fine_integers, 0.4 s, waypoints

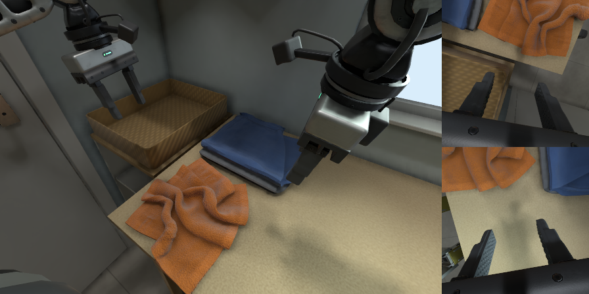R 368 17 241, 10 17 -98, 99 -11 9, 55. L 387 381 240, 7 -18 -98, -99 11 -9, 55. Base. Head 25 40. Camera 119 36 452, 69 32 -64, 42 -91 0
36792,1723,24086,-22766,-20642,-2953,5472,38692,38075,24025,20359,-22852,2782,5455,0,0,0,4360,6995

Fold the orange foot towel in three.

36681,1818,24148,-22778,-20655,-2986,5472,38514,38215,24124,20371,-22860,2821,5455,-6031,-575,1944,4347,6994
